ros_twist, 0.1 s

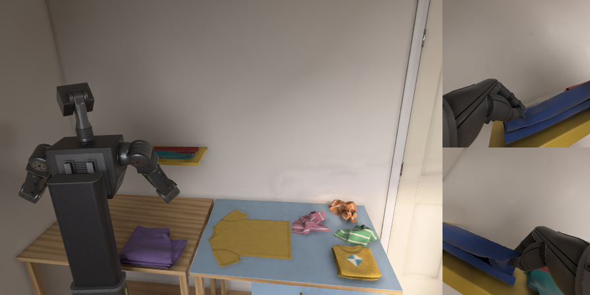R 570 -33 1213, 68 26 -68, 73 -13 68, 0, tips 9 35 105, 15 41 105, 3 40 106, -11 38 102, -24 40 92. L 609 207 1211, 42 -69 -58, -73 12 -67, 0, tips 13 -34 106, 20 -41 105, 6 -40 106, -8 -36 47, -18 -35 43. Base. Camera -1212 -596 1906, 93 2 -36, 1 -100 -5

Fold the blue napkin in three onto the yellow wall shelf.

right_twist: {linear: {x: -0.005, y: 0.004, z: -0.019}, angular: {x: 0.02, y: 0.05, z: 0.00}}
right_gripper: {position: 0.000}
right_thumb: {thumb_x: 0.000, thumb_y: 0.000, thumb_z: 0.000}
right_index: {index_x: 0.000, index_y: 0.000, index_z: 0.000}
right_middle: {middle_x: 0.000, middle_y: 0.000, middle_z: 0.000}
right_ring: {ring_x: 0.000, ring_y: 0.000, ring_z: 0.000}
right_little: {little_x: 0.000, little_y: 0.000, little_z: 0.000}
left_twist: {linear: {x: -0.003, y: -0.001, z: -0.015}, angular: {x: 0.05, y: 0.04, z: 0.00}}
left_gripper: {position: 0.000}
left_thumb: {thumb_x: 0.000, thumb_y: 0.000, thumb_z: 0.000}
left_index: {index_x: 0.000, index_y: 0.000, index_z: 0.000}
left_middle: {middle_x: 0.000, middle_y: 0.000, middle_z: 0.000}
left_ring: {ring_x: 0.000, ring_y: 0.000, ring_z: 0.000}
left_little: {little_x: 0.000, little_y: 0.000, little_z: 0.000}
cmd_vel: {linear: {x: 0.000, y: 0.000}, angular: {z: 0.00}}
